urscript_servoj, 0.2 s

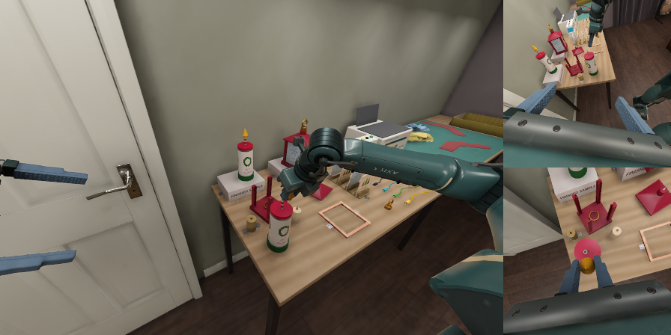R joints 76 68 -72 123 -111 81 51, 459 -274 263, 42 2 -91, 7 -100 1, 26. L joints 41 52 -9 127 -76 81 -44, 384 150 413, 24 -81 -54, -91 1 -42, 110. Torso joints 467. Base. Camera 113 -31 615, 79 -29 -54, -35 -94 0
servoj([1.3298, 1.1860, -1.2598, 2.1489, -1.9390, 1.4179, 0.8850]) # right
rq_move(194) # right
servoj([0.7190, 0.9085, -0.1576, 2.2147, -1.3221, 1.4155, -0.7729]) # left
rq_move(0) # left
set_torso([0.467])
set_base([0.000, 0.000, 0.0000])

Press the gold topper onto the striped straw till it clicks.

servoj([1.3298, 1.1843, -1.2589, 2.1497, -1.9405, 1.4191, 0.8859]) # right
rq_move(255) # right
